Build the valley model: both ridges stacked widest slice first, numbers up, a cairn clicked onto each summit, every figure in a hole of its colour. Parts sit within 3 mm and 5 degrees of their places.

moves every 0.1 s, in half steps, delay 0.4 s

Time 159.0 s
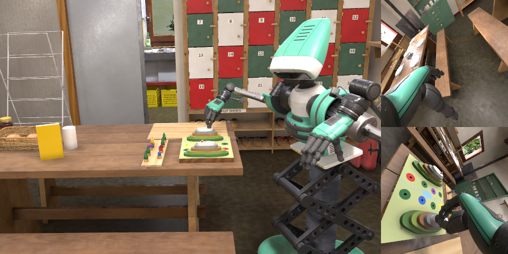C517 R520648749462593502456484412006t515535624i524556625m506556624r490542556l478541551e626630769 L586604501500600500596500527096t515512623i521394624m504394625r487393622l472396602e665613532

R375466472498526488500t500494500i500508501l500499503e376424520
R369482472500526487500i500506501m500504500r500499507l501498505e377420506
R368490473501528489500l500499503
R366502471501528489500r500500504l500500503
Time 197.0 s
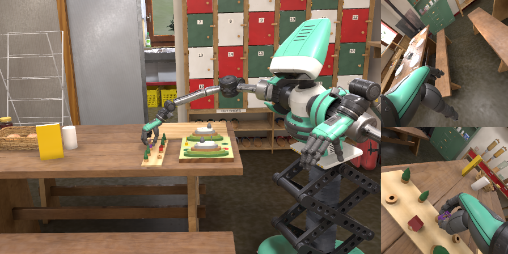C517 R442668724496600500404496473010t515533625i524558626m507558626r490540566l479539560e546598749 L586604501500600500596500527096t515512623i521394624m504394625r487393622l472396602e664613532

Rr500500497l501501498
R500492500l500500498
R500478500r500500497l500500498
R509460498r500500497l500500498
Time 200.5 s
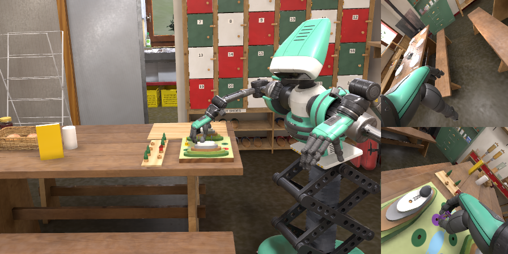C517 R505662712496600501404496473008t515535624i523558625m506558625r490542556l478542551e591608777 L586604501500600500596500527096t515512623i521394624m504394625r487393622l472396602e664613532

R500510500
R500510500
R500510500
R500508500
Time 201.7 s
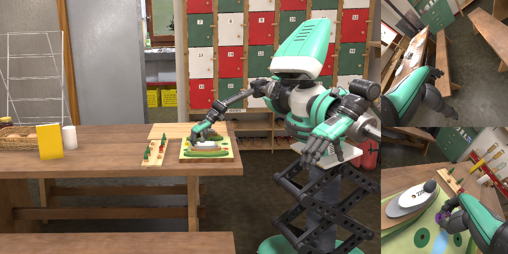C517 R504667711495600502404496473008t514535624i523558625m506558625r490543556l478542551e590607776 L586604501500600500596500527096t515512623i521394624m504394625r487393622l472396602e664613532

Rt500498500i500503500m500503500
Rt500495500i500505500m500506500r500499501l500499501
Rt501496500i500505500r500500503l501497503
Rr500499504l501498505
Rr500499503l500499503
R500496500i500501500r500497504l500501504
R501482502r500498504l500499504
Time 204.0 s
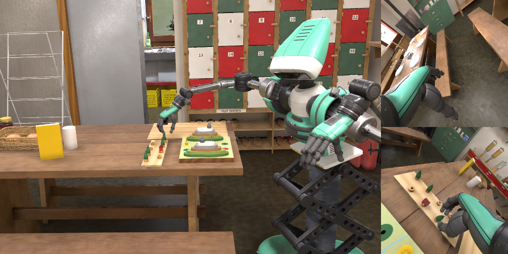C517 R460653732497600500404498473024t515527624i524566625m506566625r490540566l479539559e563596765 L586604501500600500596500527096t515512623i521394624m504394625r487393622l472396602e664613532

hold
hold
hold
hold
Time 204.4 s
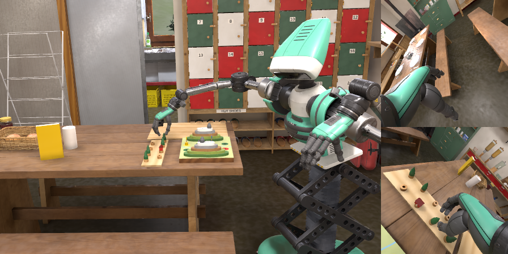C517 R458656733497600500404497473024t515527624i524566625m506566625r490540566l479539559e562596764 L586604501500600500596500527096t515512623i521394624m504394625r487393622l472396602e664613532

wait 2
R500510500e496496498
R498524501e493496495
R497534500
R500542500
R500538500
R500526500
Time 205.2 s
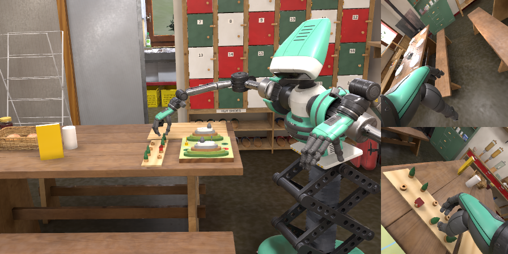C517 R458657733497600501404497473024t515527624i524566625m506566625r490540566l479539559e562595764 L586604501500600500596500527096t515512623i521394624m504394625r487393622l472396602e664613532

R500518500
R500516500
hold
hold
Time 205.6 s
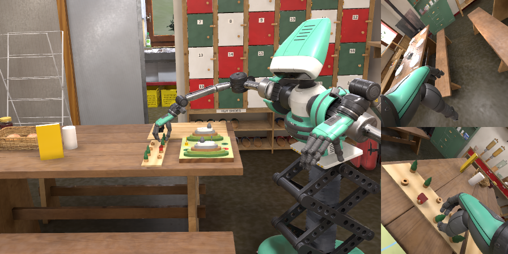C517 R457665733497600501404497473024t515527624i524566625m506566625r490540566l479539559e561597763 L586604501500600500596500527096t515512623i521394624m504394625r487393622l472396602e664613532

hold
Rt500505500i500496500m500495500
hold
Ri500496500m500495500
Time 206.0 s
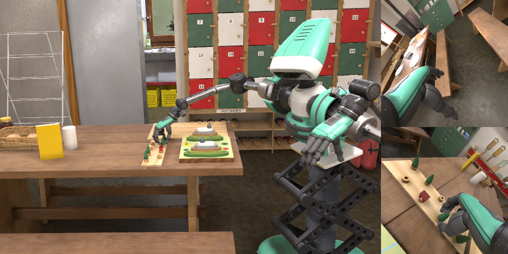C517 R457668733497600501404497473024t515527624i524566625m506566625r490540566l479539559e560597763 L586604501500600500596500527096t515512623i521394624m504394625r487393622l472396602e664613532

Ri500496500
Rt500499500i500496500m500500499
Rt500501500i500499500m500499500
Rt501506498m500497499r500500499
Rt501511497i499498499m500495499r500500497l500500498
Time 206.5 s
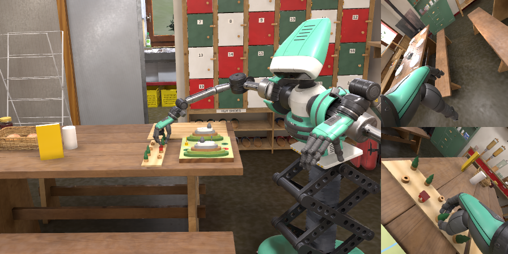C517 R457668733497600501404497473016t515531624i524562625m506562626r490540566l479539559e560597763 L586604501500600500596500527096t515512623i521394624m504394625r487393622l472396602e664613532

Rt501509498l501500497
Ri499496498r500500497
R501494502m500495498r500500497l501501497
R501480502
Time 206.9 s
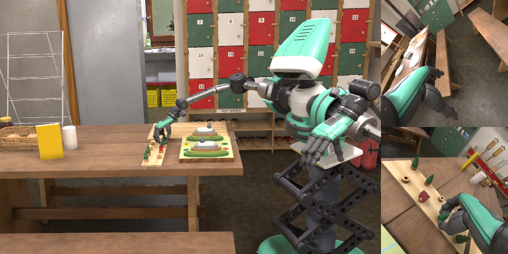C517 R457668733497600501404497473016t515530624i524561626m506561625r490540566l479539559e560597763 L586604501500600500596500527096t515512623i521394624m504394625r487393622l472396602e664613532

R508466494t501509498r500500497l500500498
R523460484r500500497l500500498
R545464467l500500498
R571476451t501510497r499501497l500501498
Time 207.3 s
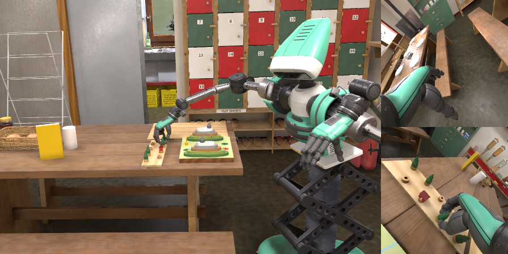C517 R457667734497600501404497473014t515532624i523561625m507560625r490540562l479540556e561597763 L586604501500600500596500527096t515512623i521394624m504394625r487393622l472396602e664613532

R589486438t501511497i499495499m499494498
R594490434l500501499
R589492435r500501499l500501499
R582496442t500511497
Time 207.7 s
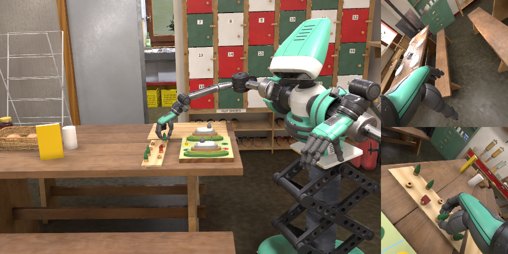C517 R464660728496600501404496473014t515532624i523561625m507560625r491540559l479540553e568597768 L586604501500600500596500527096t515512623i521394624m504394625r487393622l472396602e664613532

R561506457
R530518477r500501499
R509522492
R502512499499498498500
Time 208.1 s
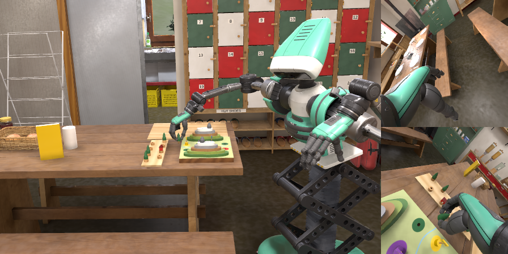C517 R481657716495600501404496473013t515532624i523561625m506560626r490541557l478541552e575600772 L586604501500600500596500527096t515512623i521394624m504394625r487393622l472396602e664613532

hold
hold
hold
R500500500
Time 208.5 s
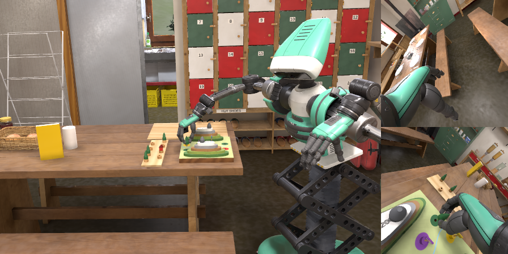C517 R489660711496600501404496473013t515532624i523561625m506560626r490542556l478541551e578601773 L586604501500600500596500527096t515512623i521394624m504394625r487393622l472396602e664613532

hold
hold
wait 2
R500502500
R500506500503500500500
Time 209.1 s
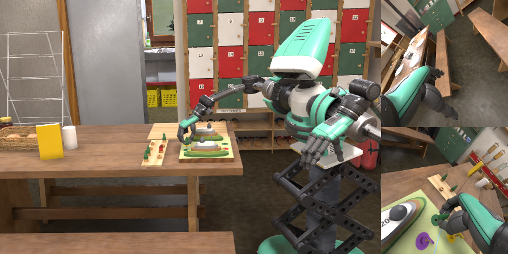C517 R489660711496600500404496473013t515532624i523561625m506560626r490542556l478541551e578601773 L586604501500600500596500527096t515512623i521394624m504394625r487393622l472396602e664613532

R500508500504500502500
R500510500504500502500
R500510500
R500510500503500500500
R500510500
R500510500
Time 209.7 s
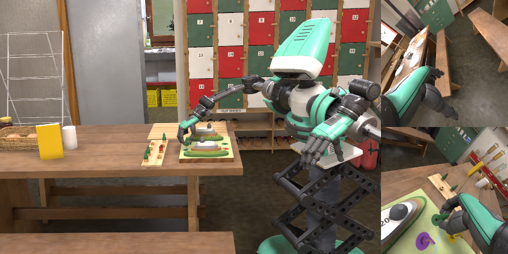C517 R489662711495600503404496473013t515532624i523561625m506560626r490542556l478541551e577601773 L586604501500600500596500527096t515512623i521394624m504394625r487393622l472396602e664613532

R499510498
R500510500
R500510500
R500510500
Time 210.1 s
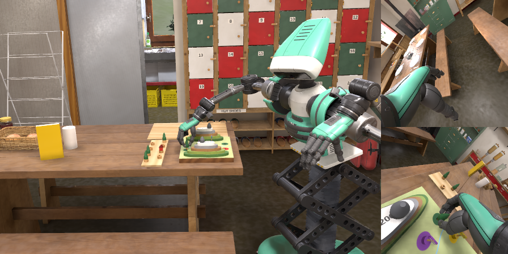C517 R489664711495600504404496473013t515532624i523561625m506560626r490542556l478541551e577601772 L586604501500600500596500527096t515512623i521394624m504394625r487393622l472396602e664613532

R500510500
R500508500
Rt499511497i500496499m500494497r500501500
hold
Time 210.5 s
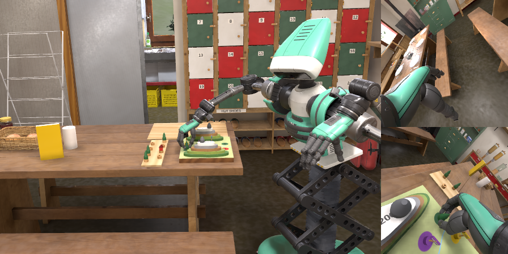C517 R489667711495600504404496473013t515532624i523561625m506560626r490542556l478541551e576601772 L586604501500600500596500527096t515512623i521394624m504394625r487393622l472396602e664613532

hold
Rt500505499i499498500m500497499
Rt501500500i499500500m500500501r500499500
Rt500499500i500501500m500501500
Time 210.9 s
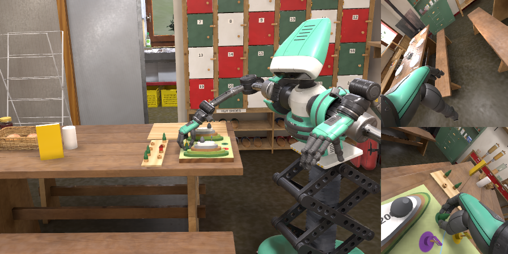C517 R489668710495600504404496473013t514532624i524561625m506560625r490543556l478541551e576601772 L586604501500600500596500527096t515512623i521394624m504394625r487393622l472396602e664613532

Rt500498500i500502500m500501500
Rt500498500i500502500m500502500
Rt500497500i500503500m500503500
Rt500496500m500503500
Rt500496500
Rt500496500
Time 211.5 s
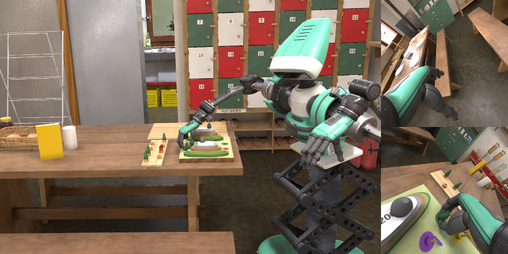C517 R489668710495600504404496473017t514531624i524562625m506562626r490542556l478541551e576601772 L586604501500600500596500527096t515512623i521394624m504394625r487393622l472396602e664613532

hold
R501490502
R501470502
R489446515t501500500m500501500r500499502l500499502
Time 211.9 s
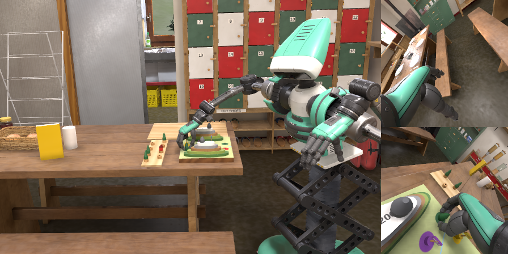C517 R489668711495600504404496473022t514528624i524565625m506565626r490542556l478541551e576601772 L586604501500600500596500527096t515512623i521394624m504394625r487393622l472396602e664613532

R472430539t501501500i500501500r500499506l500499503
R452438567499500498500t501502500r500499506
R434462589497500500500m500500499r500499503l501499505
R424484603497500500500r500500502
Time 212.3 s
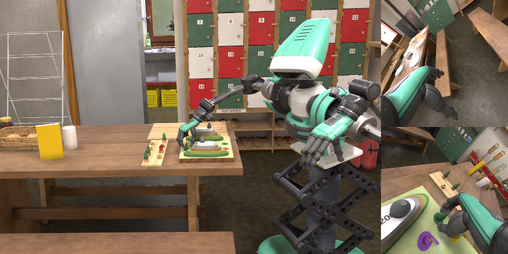C517 R488662712495600504404496473025t514526624i524565625m506566626r490542557l478541552e577601773 L586604501500600500596500527096t515512623i521394624m504394625r487393622l472396602e664613532

R423494607497502500500r500500502l501499504
R424496606l500500502e463486484
R426498604500500500500r500500502l500500502e455480478
R440504584498500501500r500500502e455484478
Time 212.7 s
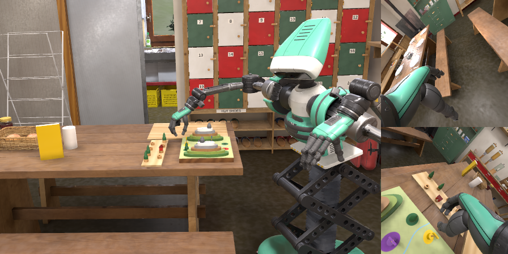C517 R475653729496600502404497473024t515527624i524566625m506566625r490540562l479540557e576600772 L586604501500600500596500527096t515512623i521394624m504394625r487393622l472396602e664613532

R463516552e470494483
R482518523
R494508508
hold
